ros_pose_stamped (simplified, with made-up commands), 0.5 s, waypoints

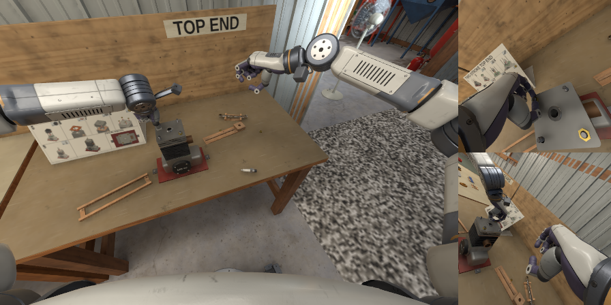R 633 -50 360, 21 45 -87, 37 78 50, 11, tips 18 29 107, 18 65 108, 6 44 74, -10 41 66, -21 39 59. L 600 269 215, 0 0 -100, -85 -52 0, 2, tips 17 -34 106, 19 -58 108, 7 -45 62, -10 -42 56, -22 -42 51. Base. Head 0 50. Camera 126 1 634, 64 0 -77, 0 -100 0
right_pose: {position: {x: 0.6333, y: -0.0502, z: 0.3604}, orientation: {x: 0.213, y: 0.943, z: 0.251, w: 0.057}}
right_gripper: {position: 0.0108}
right_thumb: {thumb_x: 0.0175, thumb_y: 0.0286, thumb_z: 0.1065}
right_index: {index_x: 0.0177, index_y: 0.0653, index_z: 0.1082}
right_middle: {middle_x: 0.0060, middle_y: 0.0437, middle_z: 0.0745}
right_ring: {ring_x: -0.0096, ring_y: 0.0405, ring_z: 0.0656}
right_little: {little_x: -0.0214, little_y: 0.0389, little_z: 0.0592}
left_pose: {position: {x: 0.6004, y: 0.2691, z: 0.2148}, orientation: {x: 0.871, y: -0.490, z: 0.000, w: 0.000}}
left_gripper: {position: 0.0021}
left_thumb: {thumb_x: 0.0175, thumb_y: -0.0345, thumb_z: 0.1055}
left_index: {index_x: 0.0188, index_y: -0.0583, index_z: 0.1079}
left_middle: {middle_x: 0.0067, middle_y: -0.0450, middle_z: 0.0625}
left_ring: {ring_x: -0.0098, ring_y: -0.0418, ring_z: 0.0563}
left_little: {little_x: -0.0221, little_y: -0.0420, little_z: 0.0507}
base: {forward: 0.0000, left: 0.0000, turn_left: 0.000}
head: {pan: -0.001, tilt: 0.879}

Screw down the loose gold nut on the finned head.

right_pose: {position: {x: 0.6335, y: -0.0511, z: 0.3603}, orientation: {x: 0.213, y: 0.943, z: 0.251, w: 0.057}}
right_thumb: {thumb_x: 0.0172, thumb_y: 0.0285, thumb_z: 0.1068}
right_index: {index_x: 0.0177, index_y: 0.0650, index_z: 0.1082}
right_middle: {middle_x: 0.0060, middle_y: 0.0438, middle_z: 0.0747}
right_ring: {ring_x: -0.0096, ring_y: 0.0406, ring_z: 0.0655}
right_little: {little_x: -0.0206, little_y: 0.0395, little_z: 0.0594}
left_pose: {position: {x: 0.6022, y: 0.2671, z: 0.2147}, orientation: {x: 0.564, y: -0.826, z: -0.002, w: 0.000}}
left_gripper: {position: 0.0000}
left_thumb: {thumb_x: 0.0180, thumb_y: -0.0402, thumb_z: 0.1025}
left_index: {index_x: 0.0201, index_y: -0.0503, index_z: 0.1037}
left_middle: {middle_x: 0.0067, middle_y: -0.0451, middle_z: 0.0624}
left_ring: {ring_x: -0.0108, ring_y: -0.0437, ring_z: 0.0553}
left_little: {little_x: -0.0217, little_y: -0.0416, little_z: 0.0508}
head: {pan: -0.002, tilt: 0.879}
